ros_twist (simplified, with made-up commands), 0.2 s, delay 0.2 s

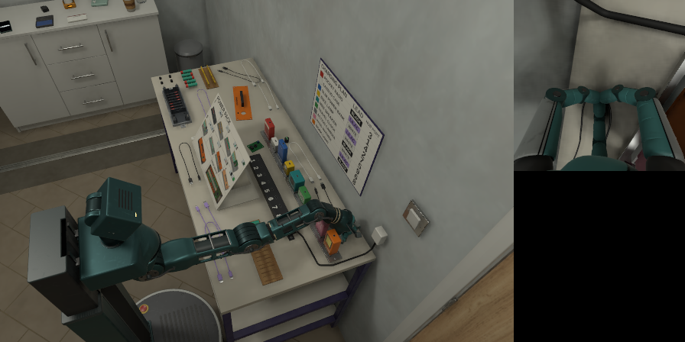R 824 -19 2, 37 -9 -93, -90 23 -38, 0, tips 0 -6 139, 8 4 137, -7 4 137. Base. Camera 226 -608 1298, 22 60 -77, 95 -33 1

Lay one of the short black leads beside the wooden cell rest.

twist: {linear: {x: -0.005, y: 0.002, z: 0.067}, angular: {x: 0.00, y: 0.00, z: 0.00}}
gripper: {position: 0.000}
thumb: {thumb_x: 0.000, thumb_y: 0.035, thumb_z: -0.025}
index: {index_x: -0.023, index_y: -0.014, index_z: -0.034}
middle: {middle_x: 0.023, middle_y: -0.014, middle_z: -0.033}
cmd_vel: {linear: {x: 0.000, y: 0.000}, angular: {z: 0.00}}
